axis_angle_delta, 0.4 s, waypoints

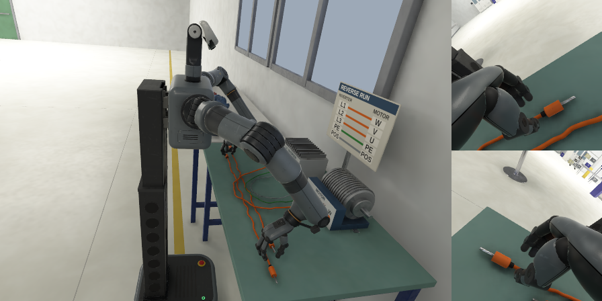R 336 -439 54, -1 -12 -99, -100 -3 1, 31, tips 17 23 123, 26 71 125, 6 71 124, -13 40 66. L 288 359 55, -2 12 -99, 100 8 -1, 31, tips 17 -23 124, 26 -71 124, 6 -71 125, -13 -40 67. Base. Camera 27 -1107 784, 15 89 -43, 99 -12 9

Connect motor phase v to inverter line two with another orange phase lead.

right position: 0.1 -2.1 -3.9; rotation: -0.49 -0.87 -0.08 0.1; gripper: 3.1; thumb: 0.0 0.0 0.0; index: 0.0 0.0 0.0; middle: 0.0 0.0 0.0; ring: 0.0 0.0 0.0
left position: -0.1 2.5 -3.8; rotation: -0.05 0.01 1.00 0.5; gripper: 3.1; thumb: 0.0 0.1 0.0; index: 0.0 0.0 0.0; middle: 0.0 0.0 0.0; ring: 0.0 0.0 0.0
base: 0.0 0.0 0.0
